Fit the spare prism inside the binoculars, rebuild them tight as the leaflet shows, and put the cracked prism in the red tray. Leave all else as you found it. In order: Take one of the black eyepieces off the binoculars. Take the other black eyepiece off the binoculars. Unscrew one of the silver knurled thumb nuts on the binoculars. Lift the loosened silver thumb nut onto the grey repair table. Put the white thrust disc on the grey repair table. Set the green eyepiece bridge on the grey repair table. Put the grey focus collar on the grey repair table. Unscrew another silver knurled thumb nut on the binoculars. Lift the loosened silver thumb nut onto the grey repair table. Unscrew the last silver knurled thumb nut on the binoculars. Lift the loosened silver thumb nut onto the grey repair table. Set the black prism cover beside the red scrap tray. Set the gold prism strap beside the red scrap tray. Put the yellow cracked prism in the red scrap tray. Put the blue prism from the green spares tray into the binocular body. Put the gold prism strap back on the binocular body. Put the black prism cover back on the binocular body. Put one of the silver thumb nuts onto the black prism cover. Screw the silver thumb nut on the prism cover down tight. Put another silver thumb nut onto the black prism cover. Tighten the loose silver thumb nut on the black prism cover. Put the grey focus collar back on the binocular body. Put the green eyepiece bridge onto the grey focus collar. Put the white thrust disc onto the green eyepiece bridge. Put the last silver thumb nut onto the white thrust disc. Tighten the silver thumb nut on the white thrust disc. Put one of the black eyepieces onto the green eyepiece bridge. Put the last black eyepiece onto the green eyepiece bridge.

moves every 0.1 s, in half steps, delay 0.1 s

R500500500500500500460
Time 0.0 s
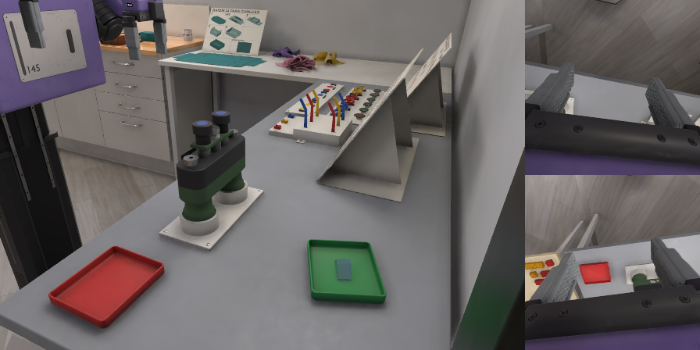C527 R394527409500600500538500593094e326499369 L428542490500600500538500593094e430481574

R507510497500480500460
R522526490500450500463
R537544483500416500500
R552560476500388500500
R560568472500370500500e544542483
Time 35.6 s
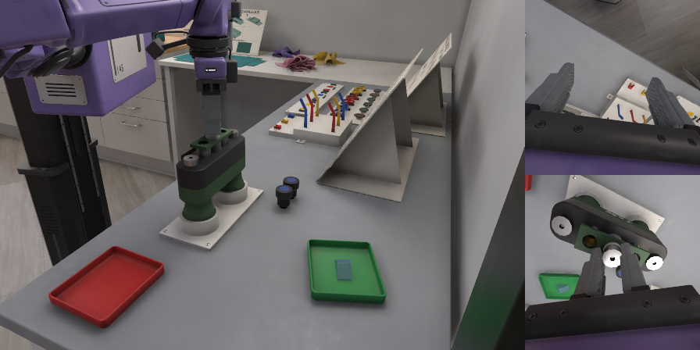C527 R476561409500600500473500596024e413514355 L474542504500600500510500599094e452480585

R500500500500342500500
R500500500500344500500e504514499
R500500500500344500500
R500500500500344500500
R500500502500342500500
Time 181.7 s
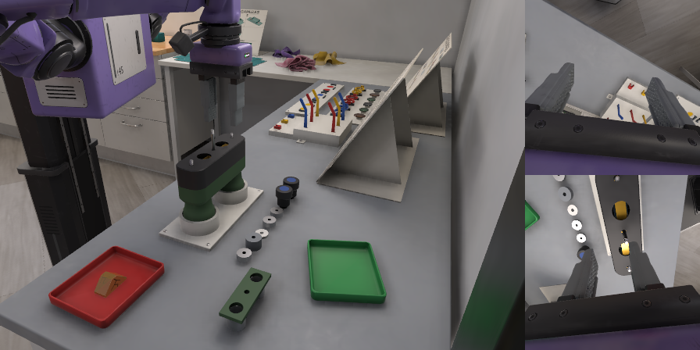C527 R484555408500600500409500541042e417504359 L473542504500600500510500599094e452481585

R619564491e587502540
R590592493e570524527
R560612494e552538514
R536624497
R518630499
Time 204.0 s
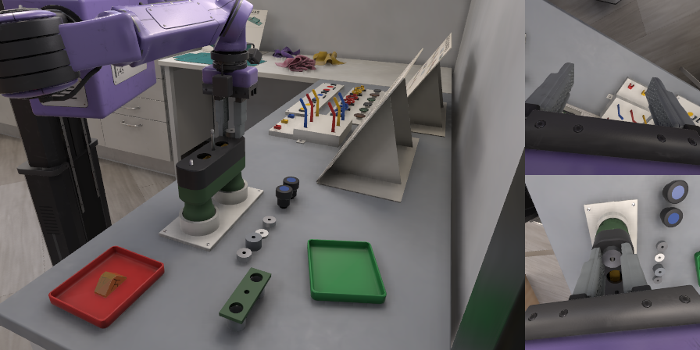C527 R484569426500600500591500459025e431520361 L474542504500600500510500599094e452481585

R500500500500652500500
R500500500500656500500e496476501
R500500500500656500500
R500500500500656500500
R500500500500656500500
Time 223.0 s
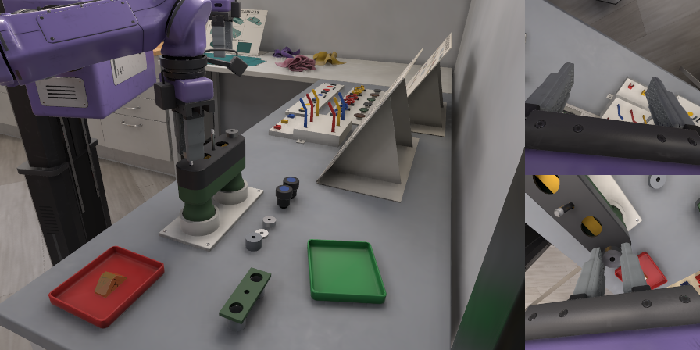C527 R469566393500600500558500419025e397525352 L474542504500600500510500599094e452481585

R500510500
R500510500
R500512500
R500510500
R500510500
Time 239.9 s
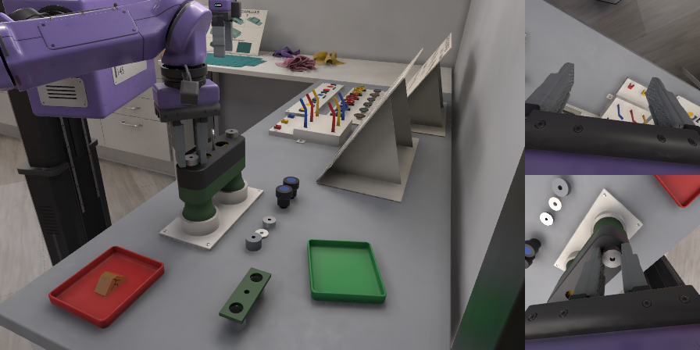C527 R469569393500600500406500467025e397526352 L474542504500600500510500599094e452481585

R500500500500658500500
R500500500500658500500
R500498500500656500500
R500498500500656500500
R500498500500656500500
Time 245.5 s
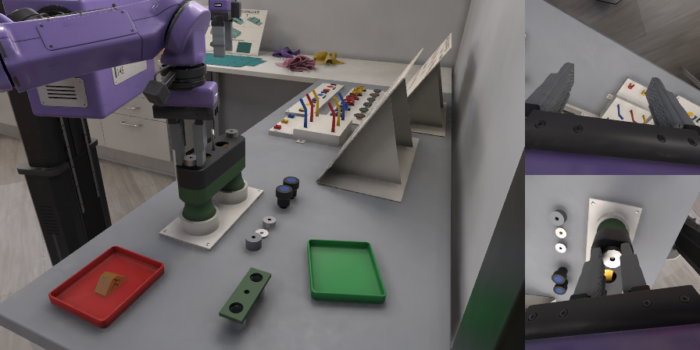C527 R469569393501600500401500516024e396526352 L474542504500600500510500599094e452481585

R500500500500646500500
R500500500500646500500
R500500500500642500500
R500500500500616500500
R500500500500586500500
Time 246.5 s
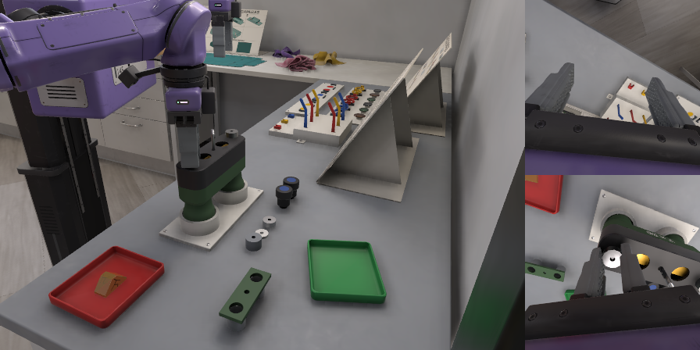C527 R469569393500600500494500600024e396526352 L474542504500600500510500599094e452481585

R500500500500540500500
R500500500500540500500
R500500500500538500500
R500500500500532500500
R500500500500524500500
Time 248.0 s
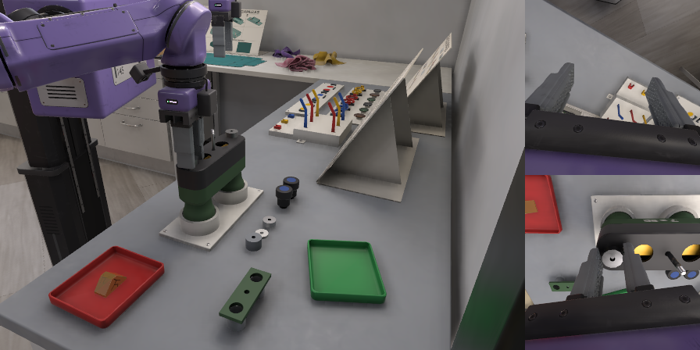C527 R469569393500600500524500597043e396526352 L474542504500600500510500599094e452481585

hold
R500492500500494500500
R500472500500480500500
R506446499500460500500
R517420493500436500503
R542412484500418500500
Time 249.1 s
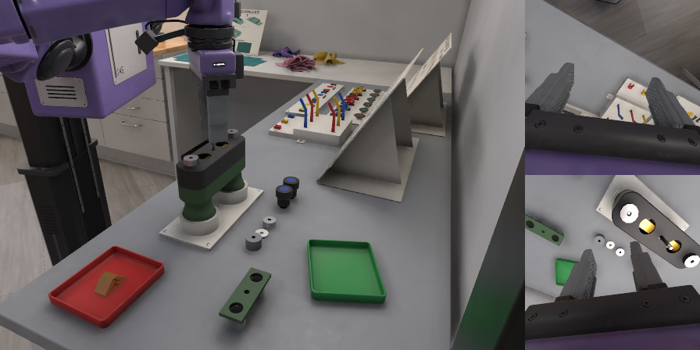C527 R484555387499600500452499588046e409511355 L474542504500600500510500599094e452481585

R570590472500408498500
R543606481500412498500e533530502
R524614489500426498500e518538497
R511620494500448498500
R504620497
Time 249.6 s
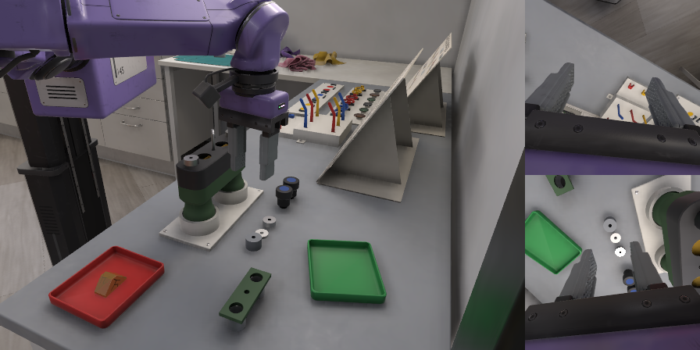C527 R496571383499600500414499551046e417513357 L474542504500600500510500599094e452481585

R500620498
R498610500
R498594500500500498500
R498570500
hold
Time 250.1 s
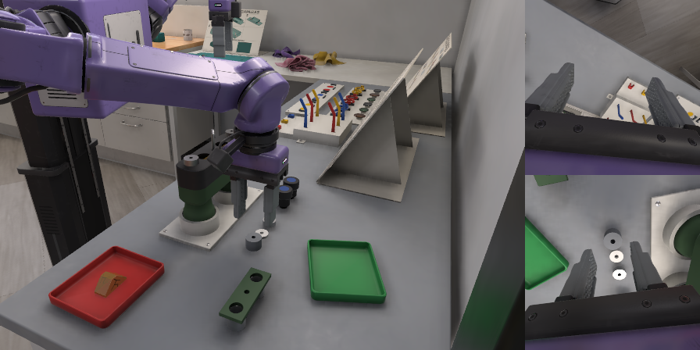C527 R496593382499600500408499540046e420518357 L474542504500600500510500599094e452481585

R498520500
R498508500
hold
hold
hold
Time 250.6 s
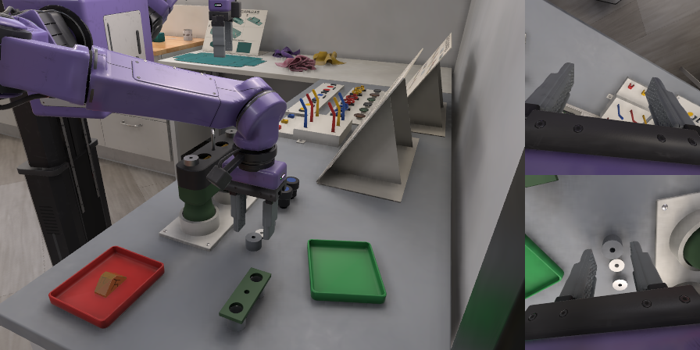C527 R496597382500600500408500540046e420519357 L474542504500600500510500599094e452481585

R500516498
R500530498500502500500
R500538498
R500534500
R498524500
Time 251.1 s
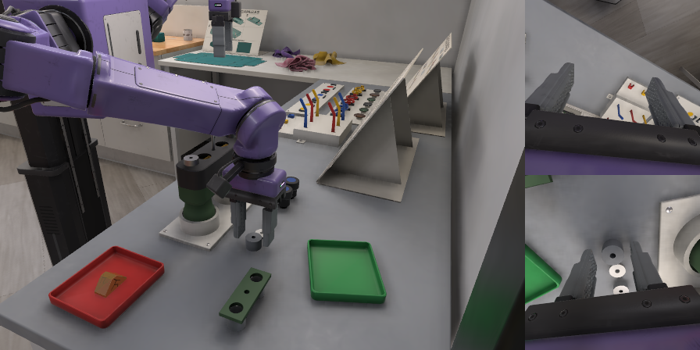C527 R496602382500600500409500541046e421520357 L474542504500600500510500599094e452481585

hold
hold
hold
hold
R500500500500500500479
hold
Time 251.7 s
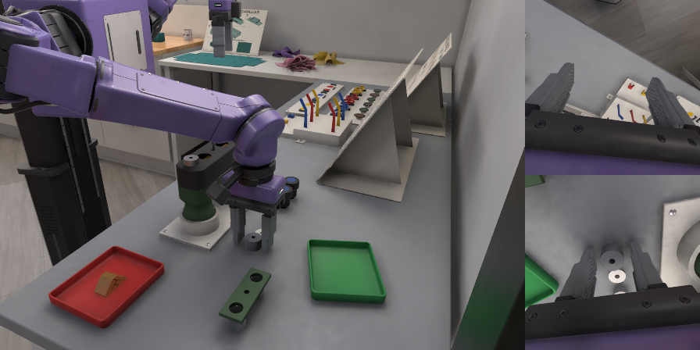C527 R496603382500600500409500541045e421520357 L474542504500600500510500599094e452481585

hold
R500500500500500500494
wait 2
R500476500
R500448500e485498495
R500408500
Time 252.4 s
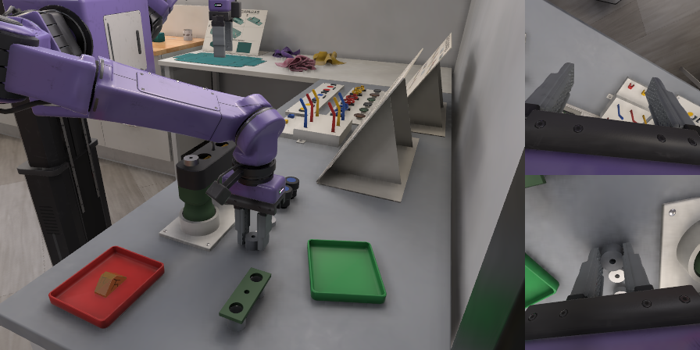C527 R496602382500600500409500541028e421520357 L474542504500600500510500599094e452481585

R500378500
R500358500
R500346502
R495344507
R489344516
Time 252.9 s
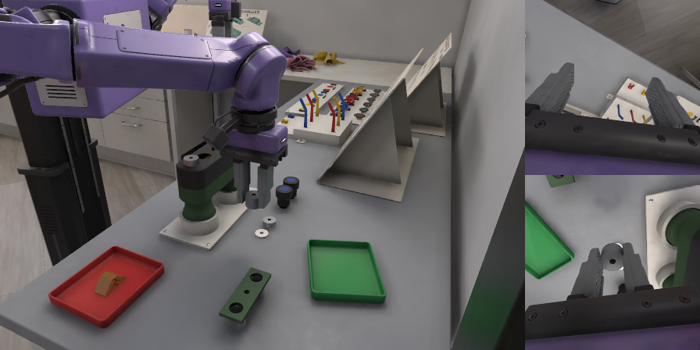C527 R496579382500600500409500541028e417516356 L474542504500600500510500599094e452481585

R473354538
R455372562
R436404588e482476501
R423436607
R416472614
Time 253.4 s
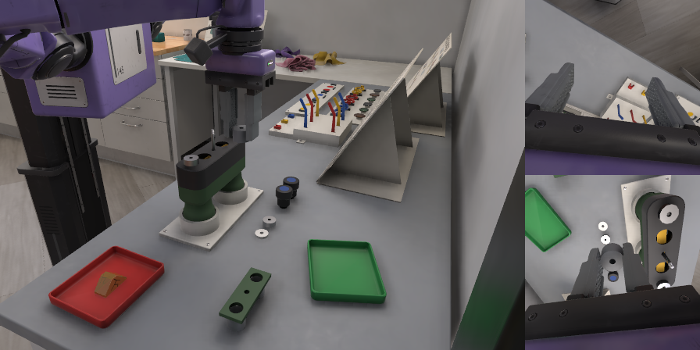C527 R488553394501600500409501541028e413509357 L474542504500600500510500599094e452481585

R419498609
R437522584
R460536555
R479534529
hold
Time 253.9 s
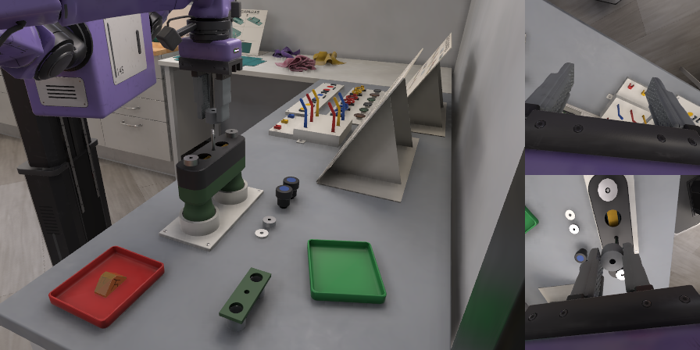C527 R477555408500600499409500541028e412508356 L474542504500600500510500599094e452481585

hold
hold
hold
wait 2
R500502500
R500504498
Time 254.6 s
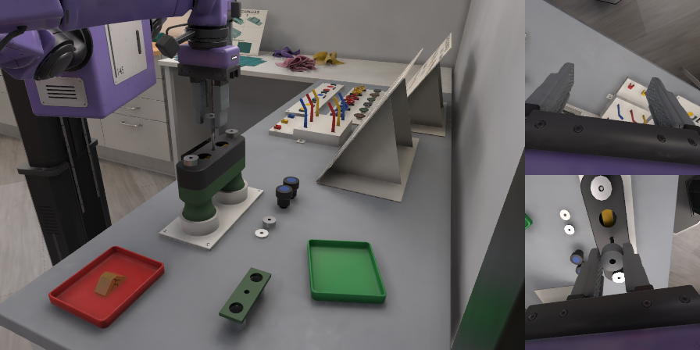C527 R476557409500600500409500541028e412509356 L474542504500600500510500599094e452481585

R500508500
R500512500
R500514500
R500516500
R500516500
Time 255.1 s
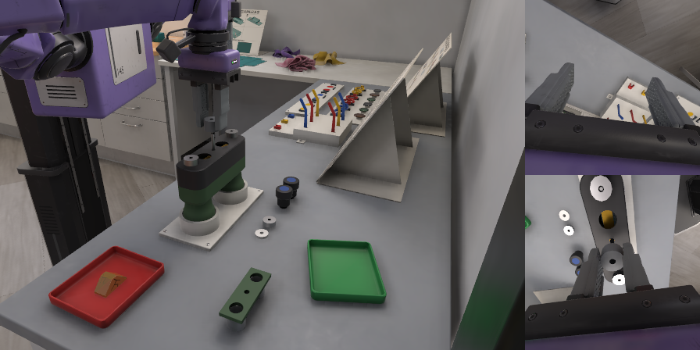C527 R476559409500600500409500541028e412509356 L474542504500600500510500599094e452481585

R500516500
R500516500
R500516500
R500516500
R500516500
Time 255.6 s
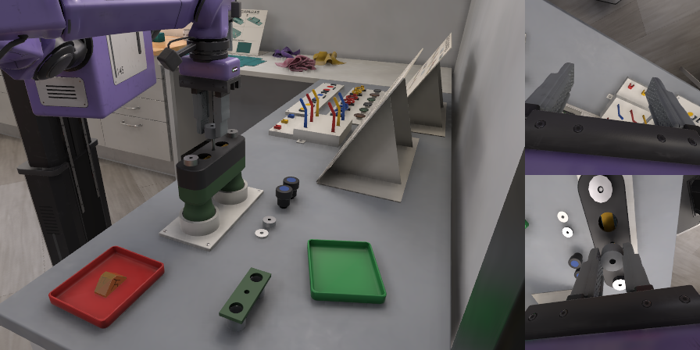C527 R476562409500600500409500541028e412510356 L474542504500600500510500599094e452481585

R500516500
R500516500
R500516500
R500514500
R500514500
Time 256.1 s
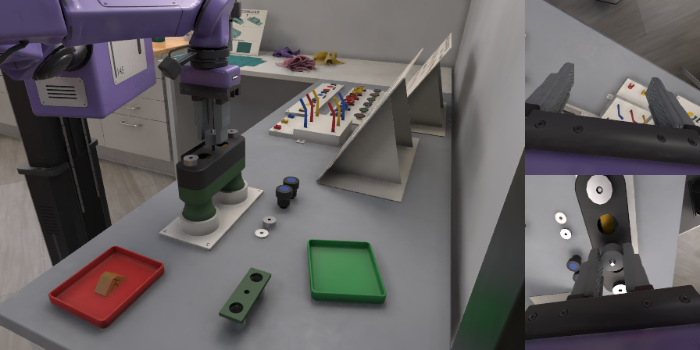C527 R476565409500600500409500541028e412511356 L474542504500600500510500599094e452481585

R500516500
R498516500
R500516500
hold
R500506500
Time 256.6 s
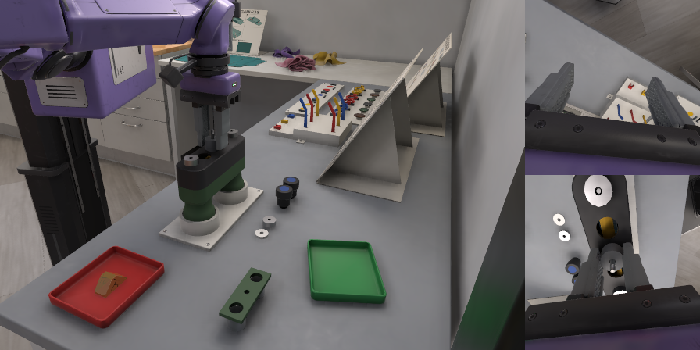C527 R476568409500600500409500541028e412512356 L474542504500600500510500599094e452481585

hold
hold
R500500500500500500517
hold
hold
hold
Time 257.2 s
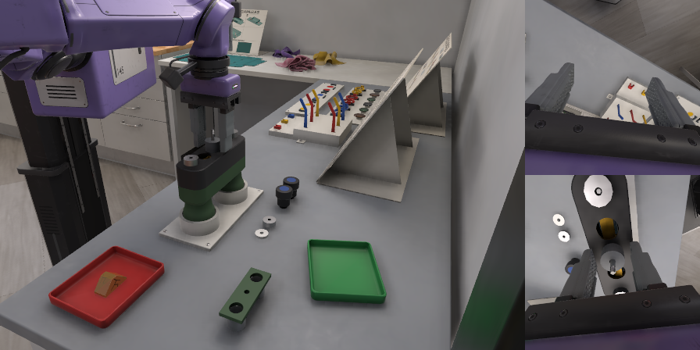C527 R476569409500600500409500541045e412512356 L474542504500600500510500599094e452481585

R500496500
R498476500
R500450498500500500507
R505422483
R511408461
R522424424e481504496
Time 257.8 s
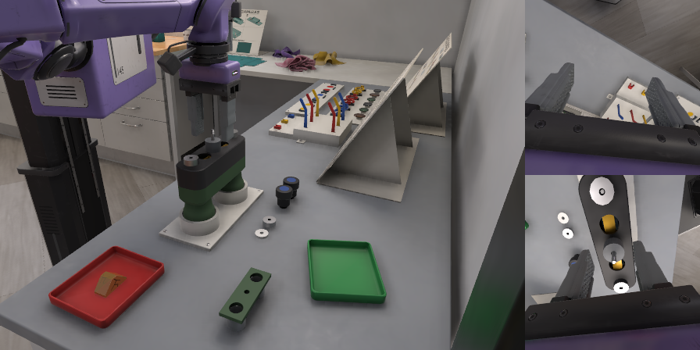C527 R477561408500600500409500541052e411511356 L474542504500600500510500599094e452481585

R530454390
R537480365
R540494350500500500500
R541500345
R541502345
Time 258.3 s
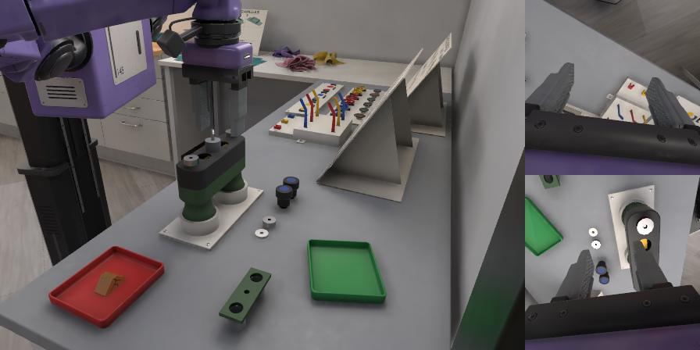C527 R484553384500600501409500541052e407514354 L474542504500600500510500599094e452481585

R541506345
R540514348
R538536358
R534560371
R527584399
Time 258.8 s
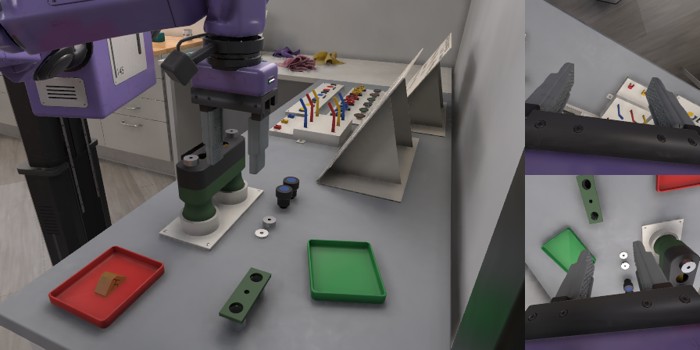C527 R491556359500600501409499541052e408514354 L474542504500600500510500599094e452481585

R518604427
R512618455
R505626475
R502628487e507532497
R501626496
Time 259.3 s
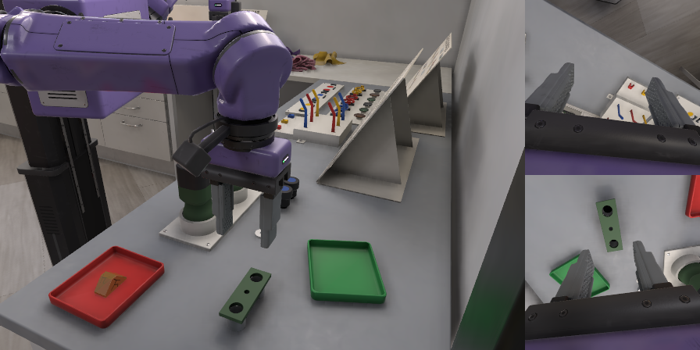C527 R494578347499600501409499541052e411518354 L474542504500600500510500599094e452481585

R500610500
R500588500
R498556500
hold
hold
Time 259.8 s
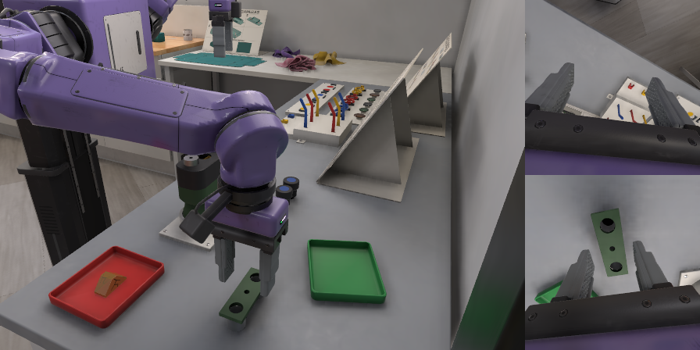C527 R494594346500600500409500541052e412521354 L474542504500600500510500599094e452481585

hold
hold
hold
R502514500
R502526500
R502534500
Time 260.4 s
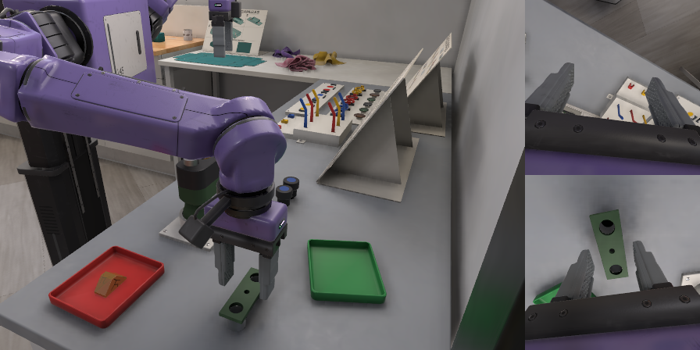C527 R494595346500600500409500541052e412522354 L474542504500600500510500599094e452481585

R500530500
R500522500
hold
hold
hold
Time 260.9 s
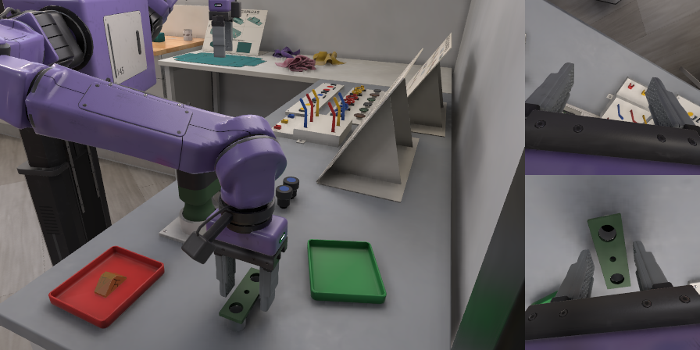C527 R494599346500600500409500541052e414522355 L474542504500600500510500599094e452481585

hold
R500500500500498500477
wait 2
R500498500500500500500
hold
R500498500500500500493
R500500500500500500504
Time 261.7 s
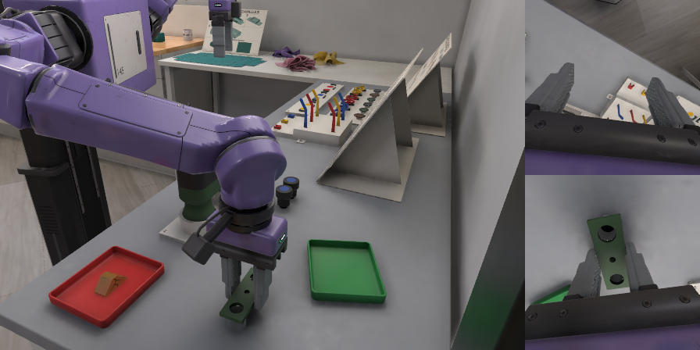C527 R495600346500600500409500540034e414522355 L474542504500600500510500599094e452481585

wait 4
R500476500
R500450500
R500412502
R498384502
R498364502
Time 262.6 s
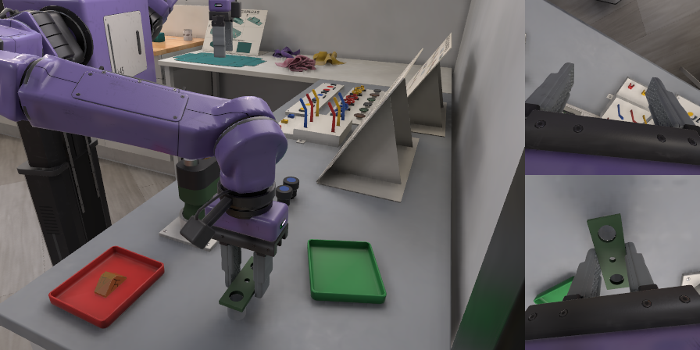C527 R495592346500600500409500540034e413521354 L474542504500600500510500599094e452481585

R498354502
R496350511
R494352523e496476503
R486364552e496476503
R476384578
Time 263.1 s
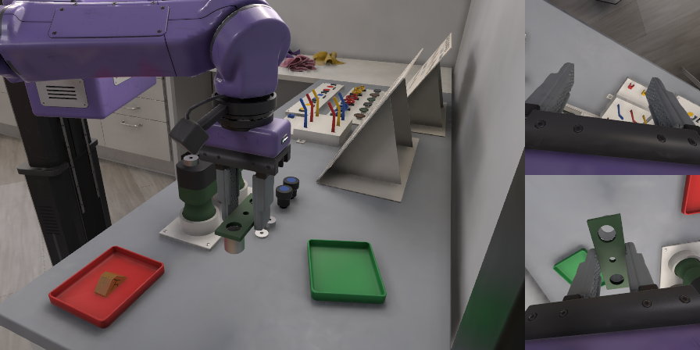C527 R494565348501600500409501541034e410516354 L474542504500600500510500599094e452481585

R470416608
R464446627
R460472640
R459486644
R458494649
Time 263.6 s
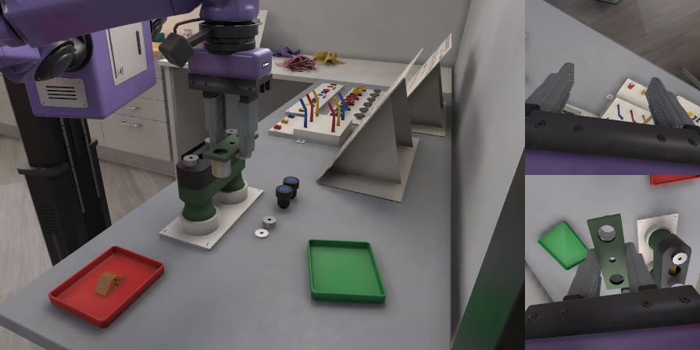C527 R488551369501600499409501540034e407514354 L474542504500600500510500599094e452481585

R458498649
R456500651
R458504649e522476508
R461518636
R466536617502502502500
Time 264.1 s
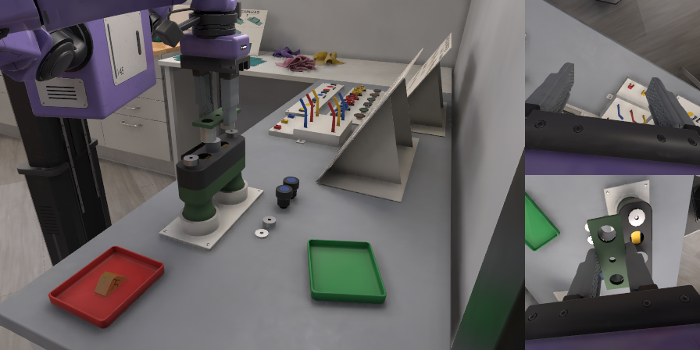C527 R480551399501600499409501540034e409510356 L474542504500600500510500599094e452481585

R475550580
R486552545
R494540520
hold
hold
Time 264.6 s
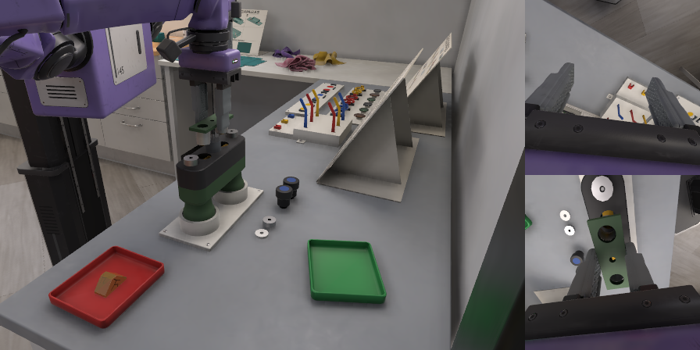C527 R477559409500600500409500541034e412509356 L474542504500600500510500599094e452481585

hold
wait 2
R500502500
R498504500
R498508500
R498512500
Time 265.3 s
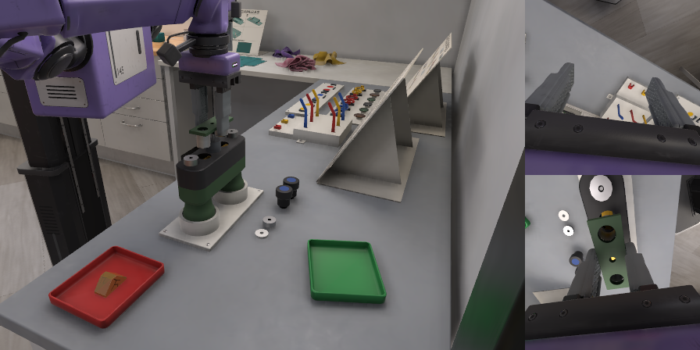C527 R476560409500600500409500541034e412510356 L474542504500600500510500599094e452481585

R500514500
R500516500
R500516500
R500516500
R500514500
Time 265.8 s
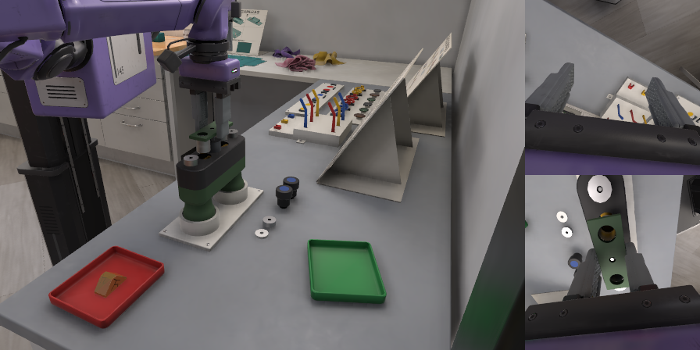C527 R476563409500600500409500541034e412511356 L474542504500600500510500599094e452481585

R500514500
R500514500
R500514500
R500512500
hold
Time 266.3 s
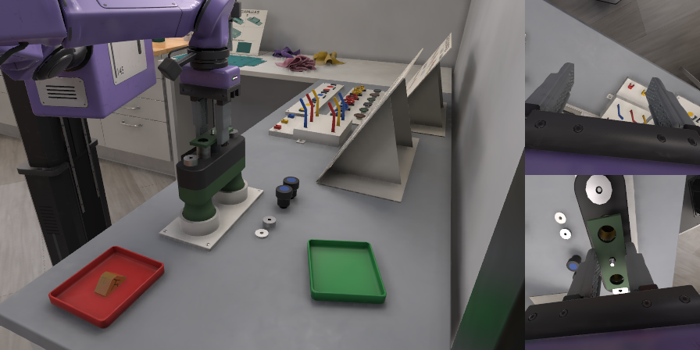C527 R476565409500600500409500541034e412511356 L474542504500600500510500599094e452481585

hold
hold
R500500500500500500518
hold
hold
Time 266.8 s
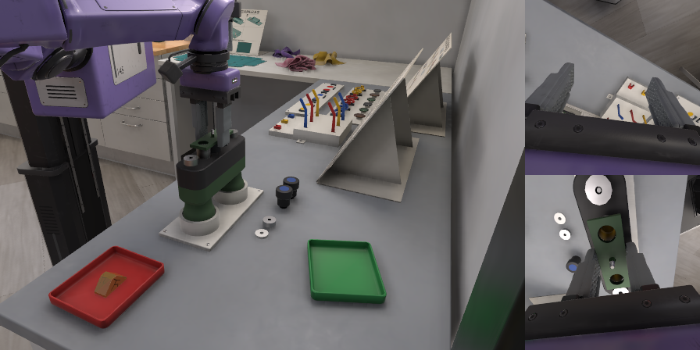C527 R476566409500600500409500541050e412512356 L474542504500600500510500599094e452481585

hold
R500496500
R500478500
R502454500500500500489
R518432486
R539422470
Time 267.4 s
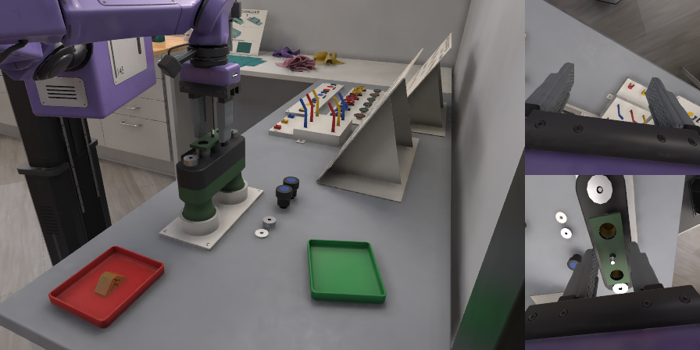C527 R477563409500600500409500541041e412511356 L474542504500600500510500599094e452481585

R567442446
R588474430e535484514
R597516422e543500512
R595548423
R577578436
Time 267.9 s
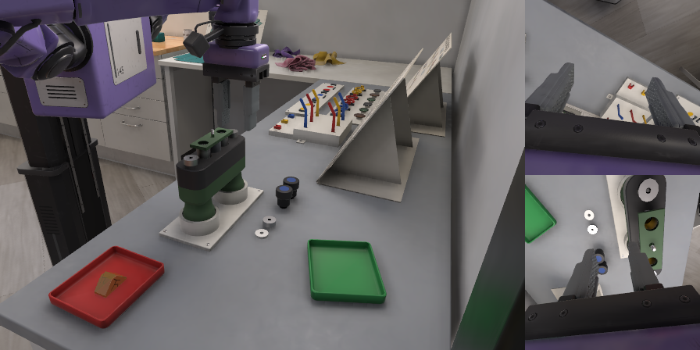C527 R490556399499600501409499541041e416507358 L474542504500600500510500599094e452481585

R558596452
R535610471
R519618482
R508624490
R501626496e514540497
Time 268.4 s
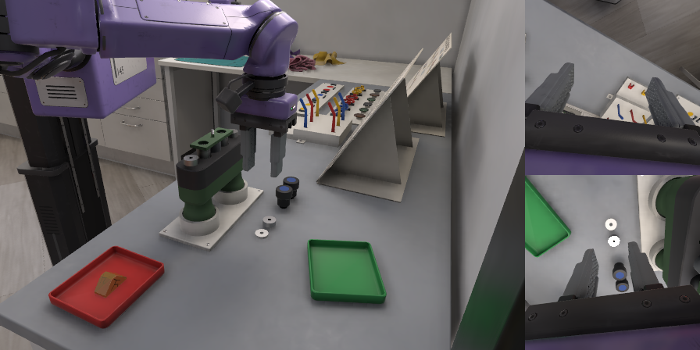C527 R500574391499600500409499541041e422511359 L474542504500600500510500599094e452481585

R500624500e512538498
R498620500e514540499
R498602502
R498582500
R498552500
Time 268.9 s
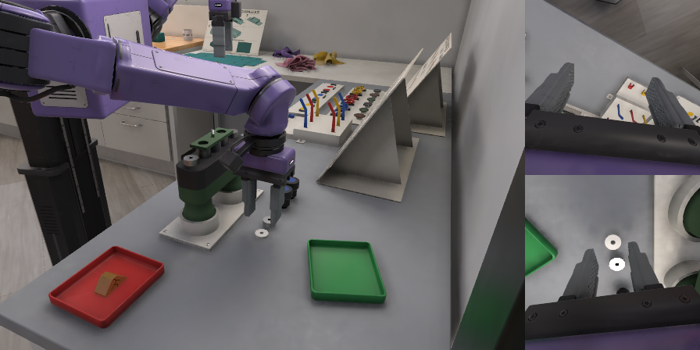C527 R500596391499600500409499541041e426517359 L474542504500600500510500599094e452481585

R498528500
hold
hold
hold
hold
R500508500
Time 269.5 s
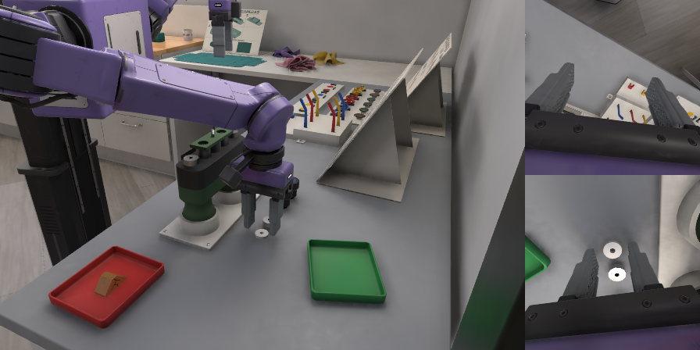C527 R500601391500600500409500541041e427519359 L474542504500600500510500599094e452481585

R500518500
R500522500
R500522500
hold
R500508500
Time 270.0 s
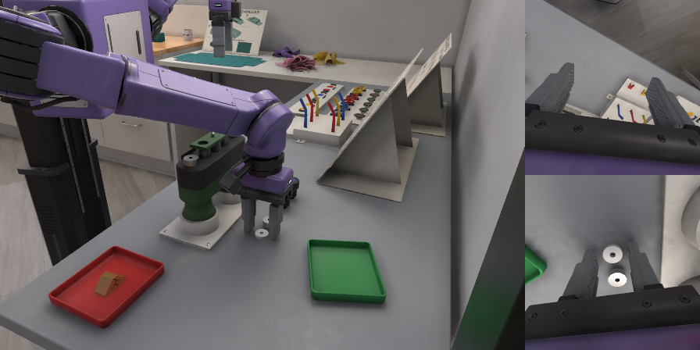C527 R500604391500600500409500541041e427520360 L474542504500600500510500599094e452481585

hold
hold
hold
R500500502500500500479
hold
hold
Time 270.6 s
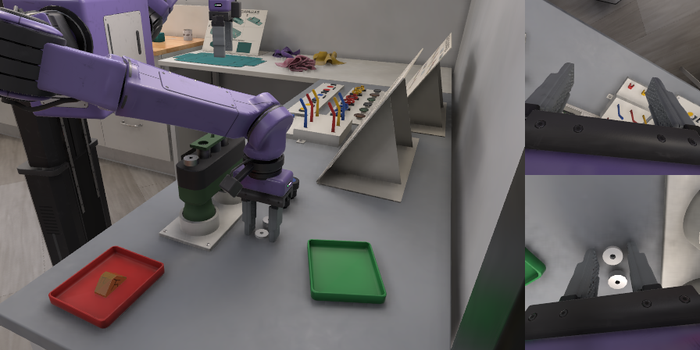C527 R500605391500600500409500541025e428520360 L474542504500600500510500599094e452481585

hold
hold
R500500500500500500494
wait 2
R498476500
R498450500
R500412500
R500386500
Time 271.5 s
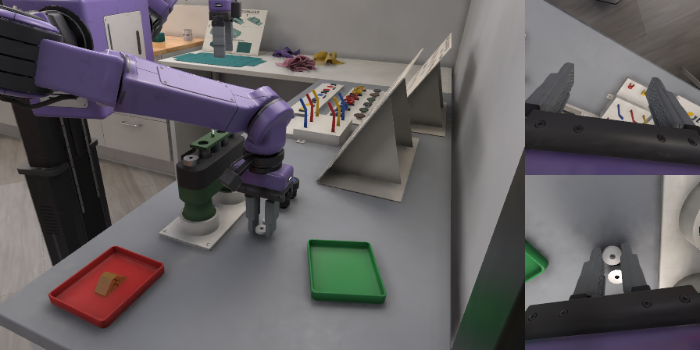C527 R500601391500600500409500541024e427519359 L474542504500600500510500599094e452481585

R500364500e475466495
R498354500e479466498
R494348503e482464499
R489350508e482460501
R472356522e478458502
